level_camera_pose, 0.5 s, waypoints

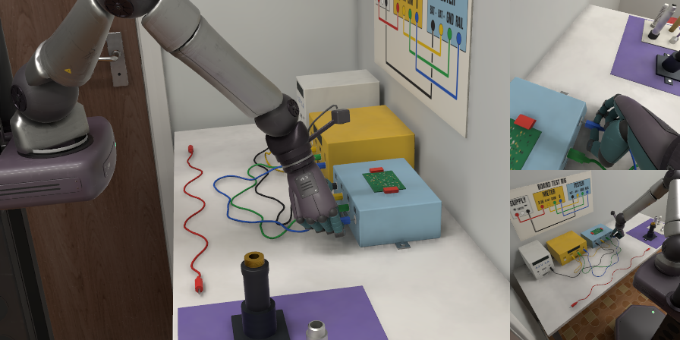R 113 576 1116, 38 83 40, 8 40 -91, 2, tips 17 34 106, 19 58 107, 7 45 62, -10 43 56, -22 42 51. Base. Camera 608, -3 38 93, 100 7 0
R528644529538583540508540409002t500500500i500500500m500500500r500500500l500500500 B500500500

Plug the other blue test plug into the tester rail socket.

R534643531538583541508541409000t505528480i506473478m500500501
